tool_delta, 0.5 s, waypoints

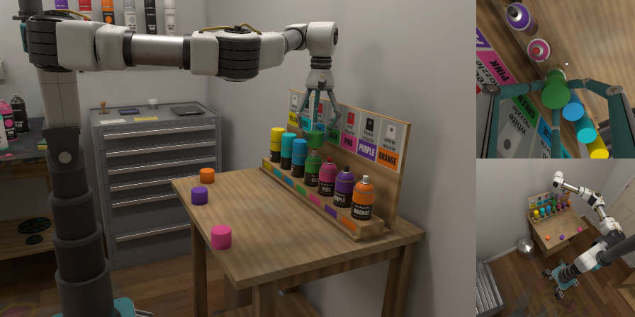R 238 314 1104, 0 100 0, -80 0 61, 44, tips 0 -28 199, 24 14 199, -25 15 199. Base. Camera 1364, 0 33 94, 100 -1 0

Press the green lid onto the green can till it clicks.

R502499538499500500485t500515496i480487493m522489493 B500500500
